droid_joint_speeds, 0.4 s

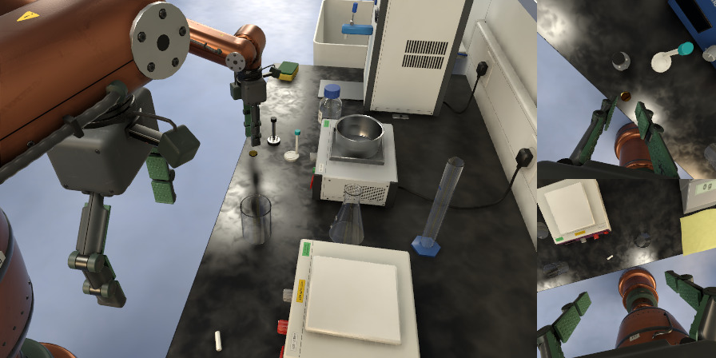R joints 123 43 -84 79 -59 97 -117, 510 13 379, 0 0 -100, 0 -100 0, 138. L joints 48 99 -58 90 101 -74 35, 490 683 72, 0 0 -100, 51 -86 0, 40. Torso joints 339. Camera 710 -266 745, -14 74 -65, 99 17 -1

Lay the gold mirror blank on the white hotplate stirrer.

[0.00, 0.00, 0.00, 0.00, 0.00, 0.00, 0.00, 0.00, 0.00, 0.00, 0.00, 0.00, 0.00, 0.01, 0.00, 0.71, 0.000]
